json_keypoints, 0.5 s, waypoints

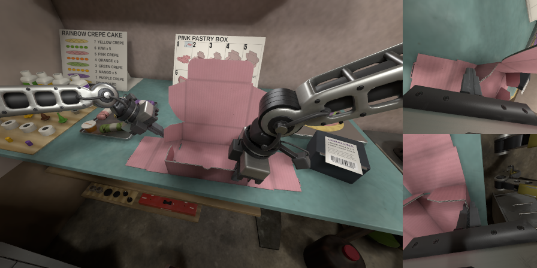R 360 -32 50, 7 18 -98, -100 -1 -7, 2. L 489 216 41, 30 -54 -79, 11 -80 59, 0. Base. Camera 122 16 390, 74 14 -66, 18 -98 0
{"right": {"points": [351.6, -53.1, 167.9, 371.2, -31.6, 50.9, 348.8, -31.9, 49.3]}, "left": {"points": [453.4, 281.4, 135.2, 490.1, 208.3, 46.8, 487.9, 224.2, 35.0]}, "base": [0.0, 0.0, 0.000]}

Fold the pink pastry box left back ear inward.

{"right": {"points": [352.0, -52.8, 163.0, 370.3, -31.5, 45.9, 349.9, -31.7, 44.4]}, "left": {"points": [429.3, 198.2, 146.5, 468.4, 139.7, 48.8, 468.0, 157.6, 39.9]}, "base": [-0.3, 0.0, 0.000]}
